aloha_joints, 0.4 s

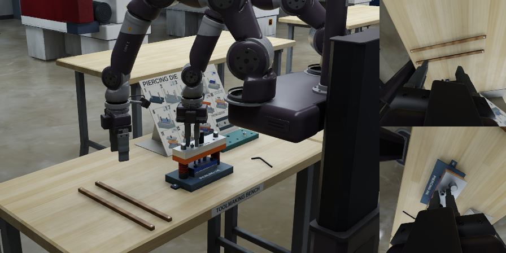R joints -41 44 31 83 0 23 -85, 366 82 143, 0 0 -100, 80 60 -1, 17. L joints 27 22 51 82 0 24 40, 389 359 184, 1 0 -100, 93 -37 1, 70. Torso joints 918. Base. Camera -702 1198 736, 66 -68 -33, -72 -69 0
[0.477, 0.390, 0.888, 1.435, 0.007, 0.420, 0.704, 0.74, -0.723, 0.762, 0.540, 1.449, 0.000, 0.394, -1.489, 0.18, 0.918, 0.000, 0.000, 0.000]

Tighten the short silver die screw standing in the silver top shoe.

[0.477, 0.389, 0.888, 1.435, 0.007, 0.419, 0.704, 0.74, -0.727, 0.767, 0.536, 1.439, -0.007, 0.400, -2.125, 0.03, 0.918, 0.000, 0.000, 0.000]
